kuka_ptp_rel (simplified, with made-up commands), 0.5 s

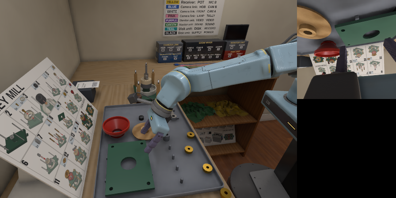R joints -47 72 -57 65 62 48 137, 760 289 79, 50 13 -86, -25 97 0, 72. Torso joints 582. Camera 710 713 451, 8 -86 -50, -100 -9 0

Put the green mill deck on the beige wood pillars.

PTP_REL {A1 -3.95, A2 7.34, A3 -4.51, A4 -10.10, A5 3.18, A6 -6.70, A7 14.29}
